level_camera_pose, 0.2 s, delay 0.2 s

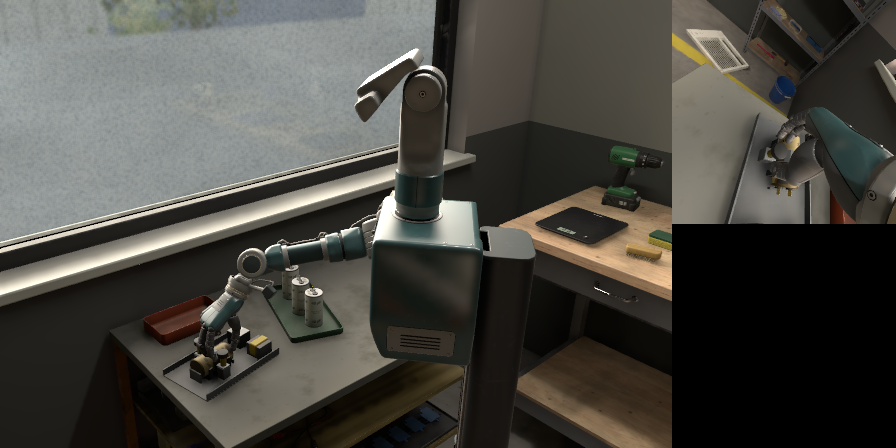R -260 900 1323, 1 100 1, -78 2 -62, 38, tips 15 20 124, 24 73 126, 6 74 125, -10 40 65, -21 39 58. Base. Camera 1800, 0 39 92, 100 -1 0
R435725581501600501422502438038t500500500i500500500m500500500r500500500l500500500 B500500500

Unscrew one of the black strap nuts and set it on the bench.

R435725580501600501401501510038r500500501l500500501
